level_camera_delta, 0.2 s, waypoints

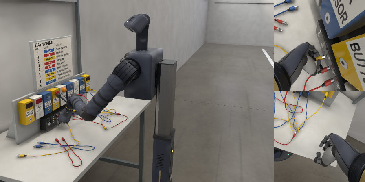R -67 594 2149, 41 84 -35, -76 53 37, 10, tips 18 29 107, 17 65 108, 6 43 75, -10 40 66, -22 39 60. L -521 765 1775, -36 67 66, 32 -57 75, 1, tips 15 -35 105, 18 -58 108, 7 -45 63, -11 -43 55, -22 -42 50. Base. Camera 803, 1 29 96, 100 -2 0

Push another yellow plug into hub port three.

R497501501500500500501t500499500i500500500m500500500r500500500l500500500 L490496505500501501499t506481489i504520488m500500500r500500500l500499499 B500500500
